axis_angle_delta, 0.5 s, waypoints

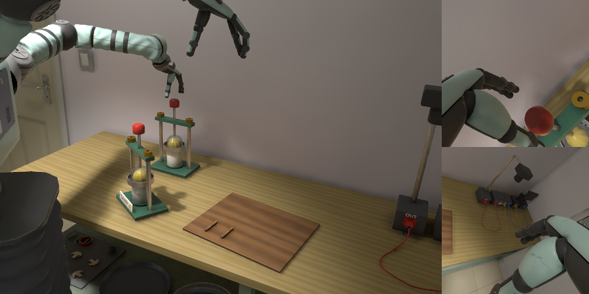R 510 -106 587, 0 0 -100, 100 0 0, 81, tips 13 -10 103, 18 89 104, 3 90 105. L 483 590 315, 0 0 -100, -65 -76 0, 72, tips 12 2 106, 21 -83 106, 7 -84 107. Base. Camera 368 -883 723, 18 90 -39, 98 -18 4

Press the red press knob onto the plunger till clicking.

right position: -0.2 -0.2 0.0; rotation: 0.84 -0.54 -0.06 0.1
left position: -6.7 -4.7 4.0; rotation: 0.96 0.25 0.10 0.1; gripper: 8.1; thumb: 0.1 0.8 -0.2; index: -0.1 -0.8 -0.2; middle: -0.1 -0.6 -0.2
base: 0.0 0.0 0.0
